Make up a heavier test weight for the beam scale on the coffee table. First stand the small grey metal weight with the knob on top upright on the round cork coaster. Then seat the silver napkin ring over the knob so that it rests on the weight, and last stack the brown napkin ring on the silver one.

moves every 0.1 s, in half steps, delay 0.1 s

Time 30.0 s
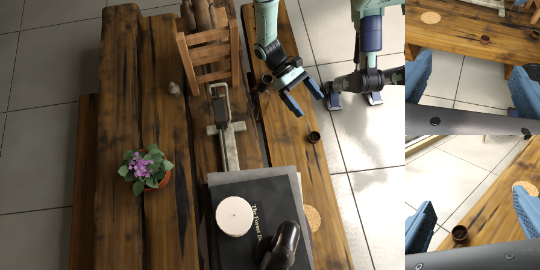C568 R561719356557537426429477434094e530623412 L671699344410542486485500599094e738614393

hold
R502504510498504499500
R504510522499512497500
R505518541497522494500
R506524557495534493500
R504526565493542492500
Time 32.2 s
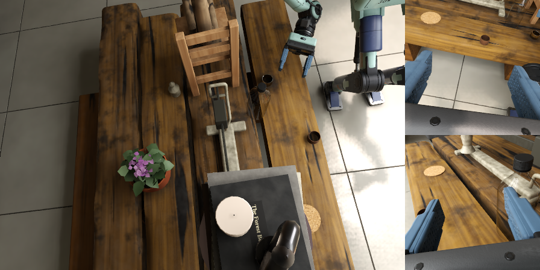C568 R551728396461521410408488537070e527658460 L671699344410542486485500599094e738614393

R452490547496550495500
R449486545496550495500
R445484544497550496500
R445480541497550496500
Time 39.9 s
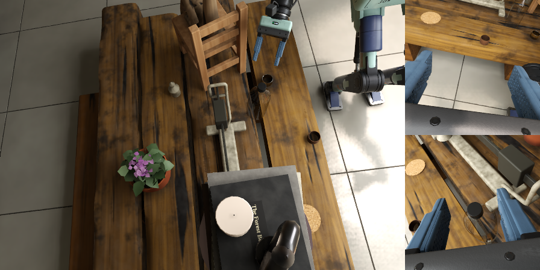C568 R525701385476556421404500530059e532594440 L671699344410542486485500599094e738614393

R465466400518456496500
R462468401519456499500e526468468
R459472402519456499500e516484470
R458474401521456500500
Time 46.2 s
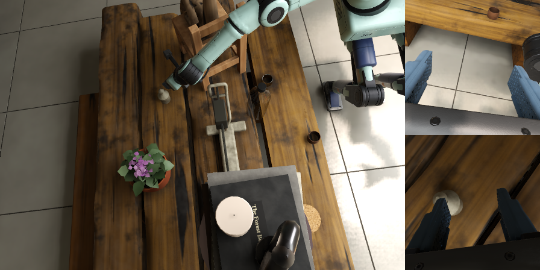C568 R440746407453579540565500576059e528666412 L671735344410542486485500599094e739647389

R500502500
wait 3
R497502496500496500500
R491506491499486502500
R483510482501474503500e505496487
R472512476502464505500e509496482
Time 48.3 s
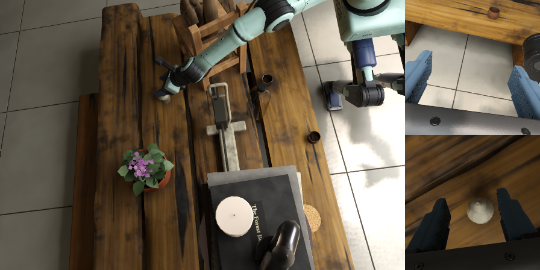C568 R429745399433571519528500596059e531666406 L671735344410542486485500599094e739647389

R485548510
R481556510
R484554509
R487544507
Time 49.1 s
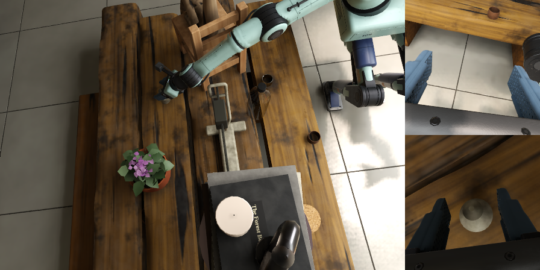C568 R426757401433571519528500596059e530684412 L671735344410542486485500599094e739647389

R500500500500500500460
R500500500500500500460
R500500500500500500490
R500500500500500500490
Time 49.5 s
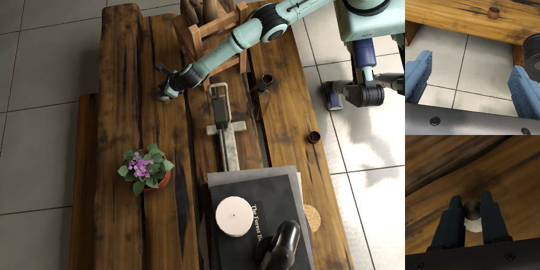C568 R426757401433571519528500596023e530684412 L671735344410542486485500599094e739647389

R500500500500500500490
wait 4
R498484499
R500464500
R502426496500498500500
R505392491
R517366482
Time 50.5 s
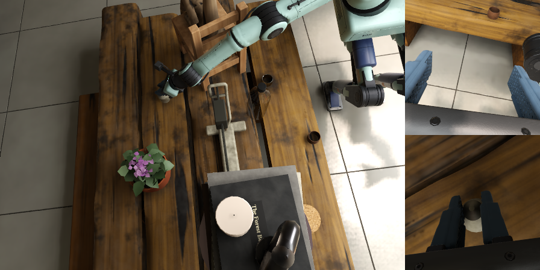C568 R426754401433572519528500596023e529678411 L671735344410542486485500599094e739647389

R527358471500496500500
R543360457
R555366448500494500500
R568378436500494500500
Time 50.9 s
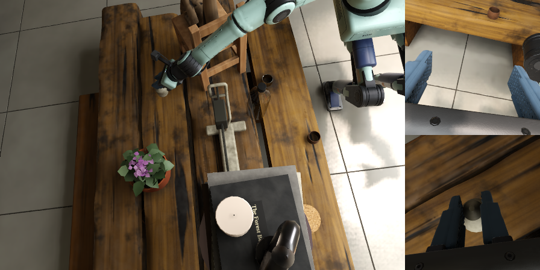C568 R430731397433572518525500597023e533650405 L671735344410542486485500599094e739647389

R576388429499492502500
R587400421499492502500
R593410418501490503500
R602422414500490500500
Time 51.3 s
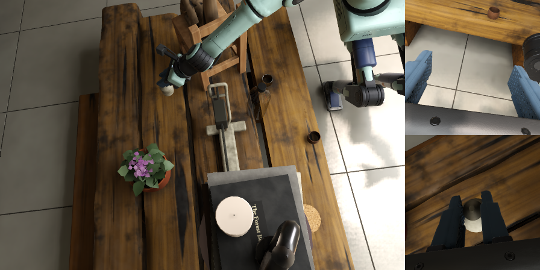C568 R442714386432572515521501598023e543632400 L671735344410542486485500599094e739647389

R608430412500488500500
R612442412500486500500
R615452411500484500500
R619462411500482500500
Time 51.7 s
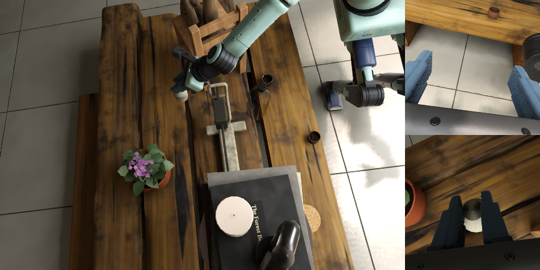C568 R456705374431572511516500599023e552623398 L671735344410542486485500599094e739647389

R622472411500482500500
R626480411500480500500
R626490411500478500500
R627498413500476500500
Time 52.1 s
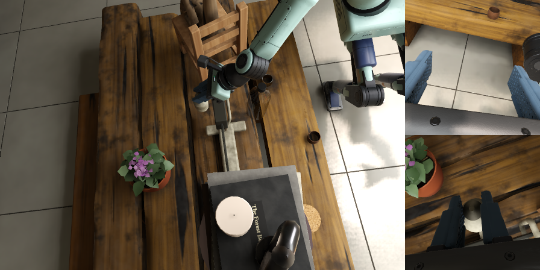C568 R477700359430572503505500600023e563613398 L671735344410542486485500599094e739647389

R626506415500474500500
R629516414500474500500
R628522416500472500500
R628532416500470500500
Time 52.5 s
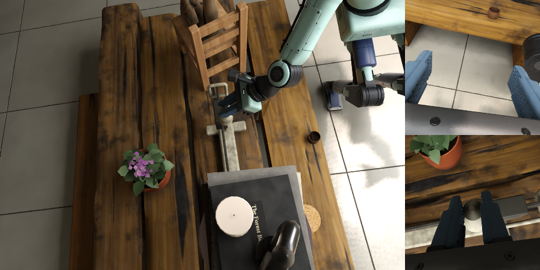C568 R496701346430572494491500600023e569610396 L671735344410542486485500599094e739647389

R625540417500470500500
R622546415500468500500
R620552414500468500500
R616558414500468500500
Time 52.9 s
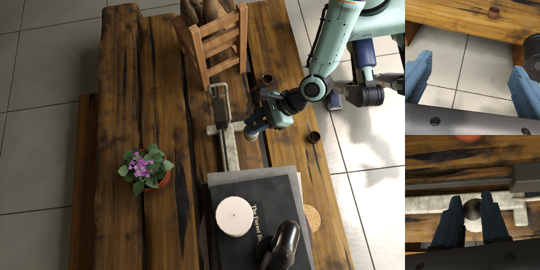C568 R513706334432572484477500597023e572611393 L671735344410542486485500599094e739647389

R612564412500466500500
R607568409500466500500
R600572406500466500500
R595574401500466500500
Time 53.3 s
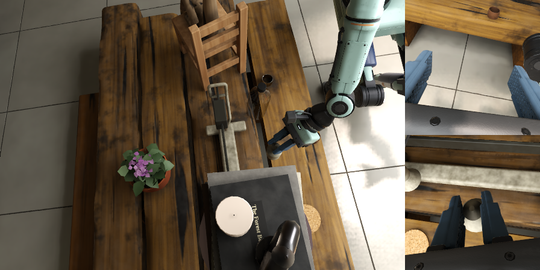C568 R530716321436572473461500592023e575617385 L671735344410542486485500599094e739647389

R589576396500468500500
R579578393500468500500
R572578389500468500500
R564576382498470499500
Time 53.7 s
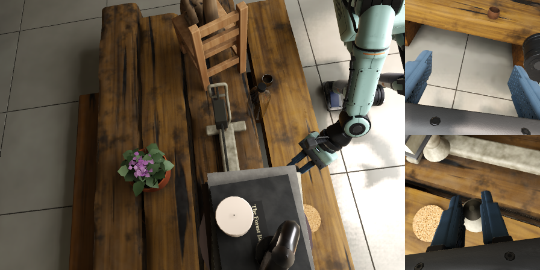C568 R546730303442572461444500583023e581632373 L671735344410542486485500599094e739647389

R556576380498470499500
R546574379499474502500
R537570386499476502500
R526560408499482502500
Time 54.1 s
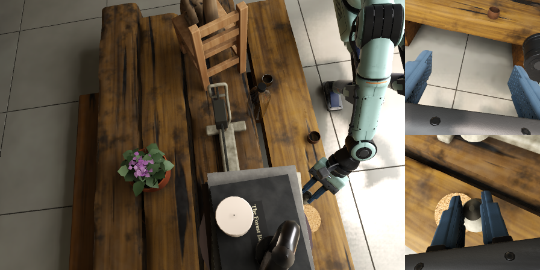C568 R554742284449572452432500573023e585650365 L671735344410542486485500599094e739647389

R515548433498486499500
R506530463
hold
hold
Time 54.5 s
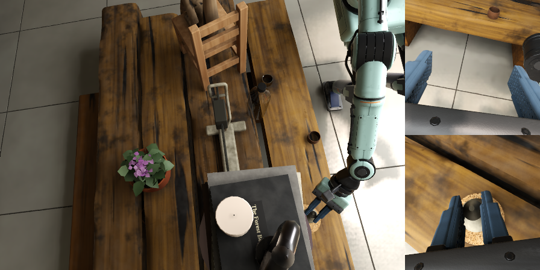C568 R557750274453571448426500568023e586662363 L671735344410542486485500599094e739647389

hold
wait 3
R498496499
hold
hold
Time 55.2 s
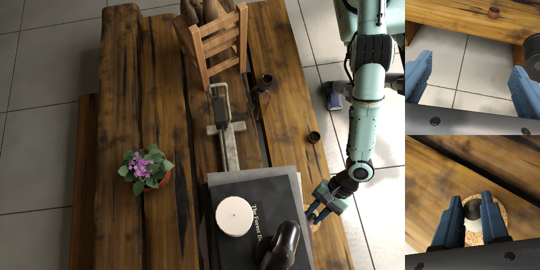C568 R557750273453571448426500568023e585662363 L671735344410542486485500599094e739647389

R500496500
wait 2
R500506500
R500516500
R500524500
R500524500
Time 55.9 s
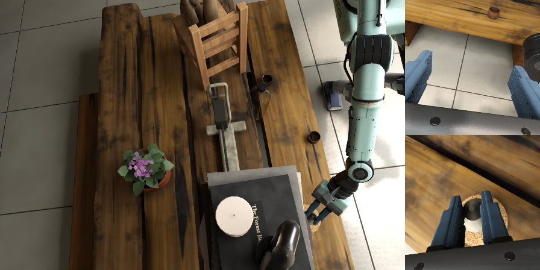C568 R557752273453572448426500568023e586664363 L671735344410542486485500599094e739647389

R500520500
R500516500
R500512500
hold
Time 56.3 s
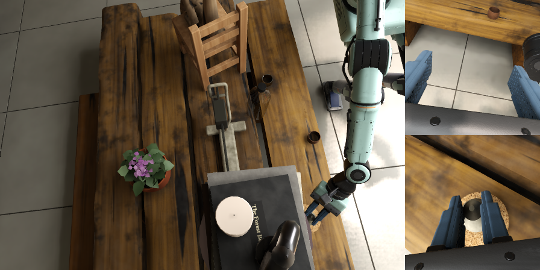C568 R557755273453571448426500568023e586667363 L671735344410542486485500599094e739647389

hold
hold
R500502500500500500531
hold
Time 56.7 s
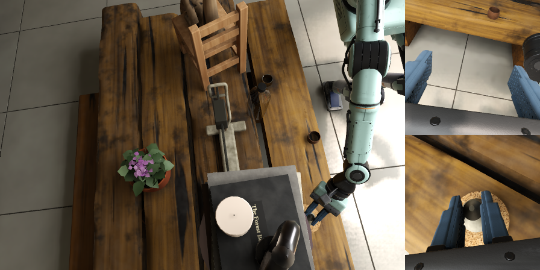C568 R557756273453571448426500568024e586668363 L671735344410542486485500599094e739647389

R500502500
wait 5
R502502501
hold
hold
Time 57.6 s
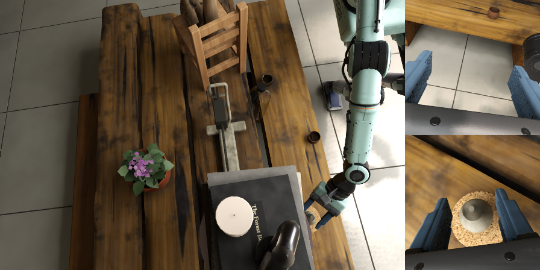C568 R557756273453571448426500568054e586668363 L671735344410542486485500599094e739647389

hold
R504486505
R508468511
R514442516
R518428525503498499500
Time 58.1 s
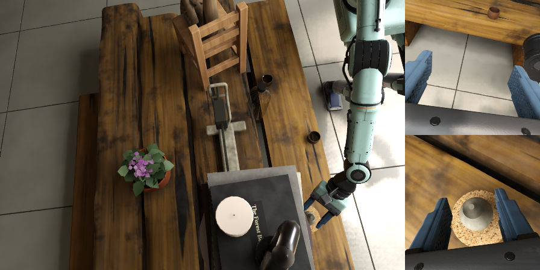C568 R558754274453571448426500568054e586663363 L671735344410542486485500599094e739647389

R522426539506492497500
R521436559511486492500
R520454587515480488500
R521474615520474483500
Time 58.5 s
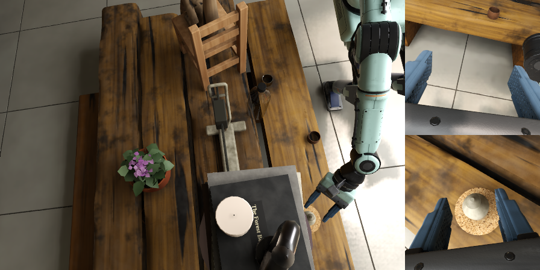C568 R560744279455573448424500565054e585651365 L671735344410542487485500599094e739647389

R521494636525468484500
R520512646527464483500
R520528651529462484500
R519538653531462485500
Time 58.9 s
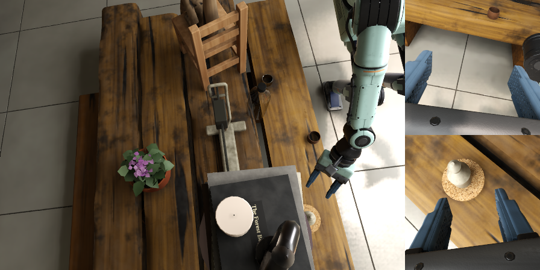C568 R564741300471583452414500551054e577632374 L671735344410542487485500599094e739647389

R518544654530462486500
R515548655529464488508
R511552655525466491500
R507554653522468493508
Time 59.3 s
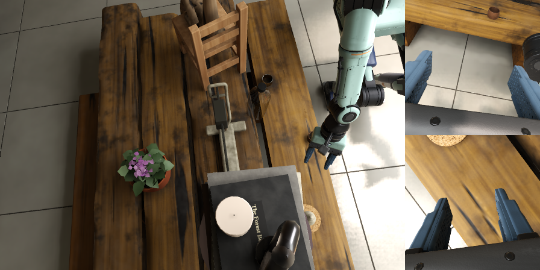C568 R566748323486591461405499533062e569627381 L671735344410542487485500599094e739647389

R501552652516472495500
R496550649514476496506
R490546648506480497500
R483542647501484498500
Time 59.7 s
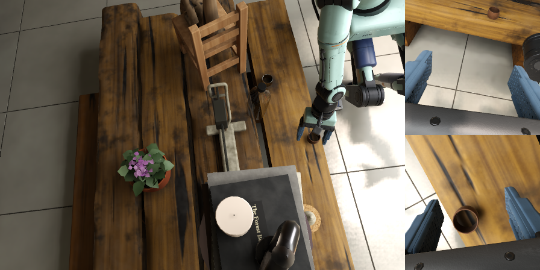C568 R566756347493595468402499518076e556630388 L671735344410542487485500599094e739647389

R477536646496488500500
R469532644491492500500
R462524640486496501500
R453520640481500501500
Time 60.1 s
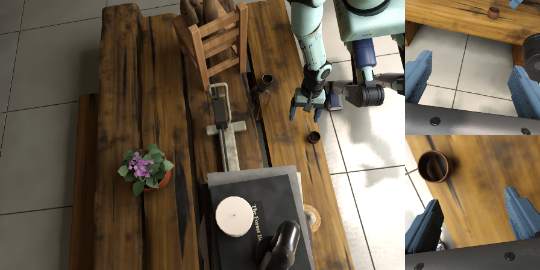C568 R563762370496594466401500512076e541637401 L671735344410542487485500599094e739647389

R446510637477504501500e416540641
R439504633474508502500e428534659
R431494631473510504500
R424488627473510504500
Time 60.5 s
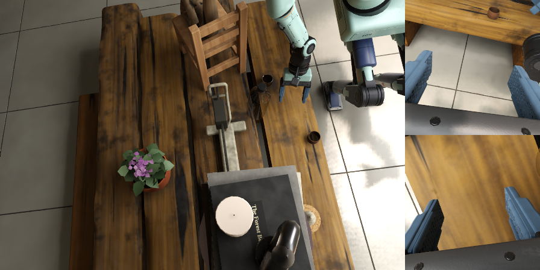C568 R554764391494589456401500514076e529642424 L671735344410542487485500599094e739647389

R419480620473512504500
R420478609475510505500
R431480588479508505500
R448484565486506504500
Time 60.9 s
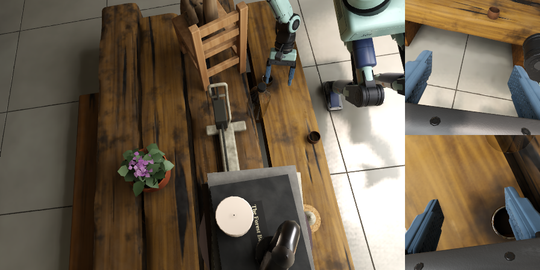C568 R543761407490583445402500519076e527641445 L671735344410542486485500599094e739647389

R467490537
hold
hold
R497500501
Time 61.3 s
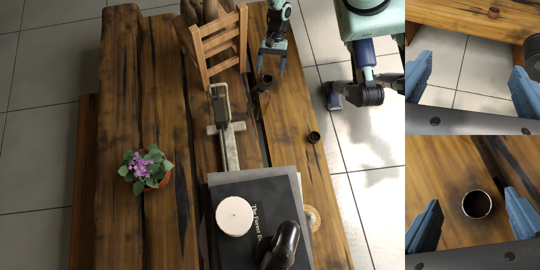C568 R537759415487579441402500522076e529640456 L671735344410542486485500599094e739647389

hold
hold
R498516495
R498532490
R497552485
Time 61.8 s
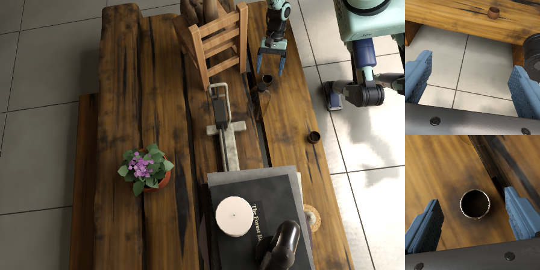C568 R536760415487579441402500522076e528641456 L671735344410542486485500599094e739647389

R498560483
R497556485
R498546487
R499528493
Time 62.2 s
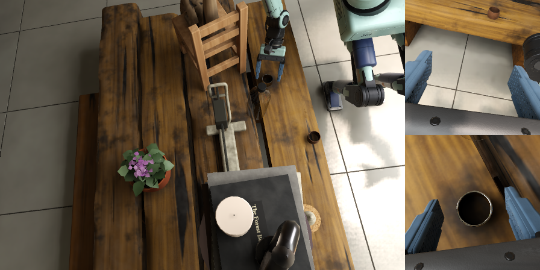C568 R536768413487579441402500522076e526649455 L671735344410542486485500599094e739647389

hold
hold
R501502498500500500460
R499502497500500500460
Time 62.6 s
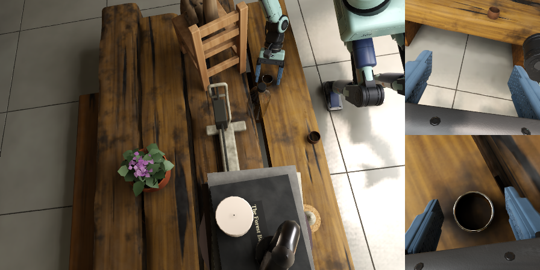C568 R536771412487579441402500522076e525653455 L671735344410542486485500599094e739647389

R501500498500500500460
R500500500500500500490
R500500500500500500490
R500500500498500499490
hold
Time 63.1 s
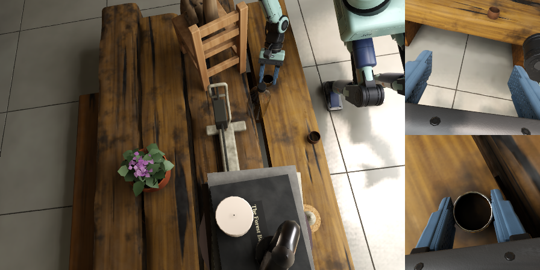C568 R536771412486579441402500522045e525653455 L671735344410542486485500599094e739647389

hold
R500500500500500500500
hold
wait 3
R500484500
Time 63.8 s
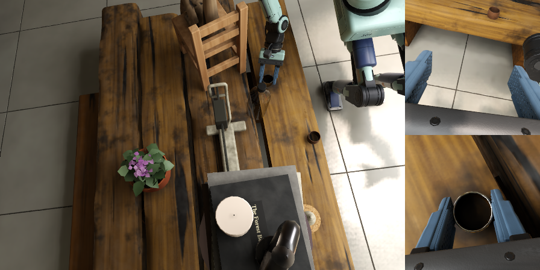C568 R536771412487579440402500522045e525653455 L671735344410542486485500599094e739647389

R500470500e506466489
R502456496
R508452489
R521458468
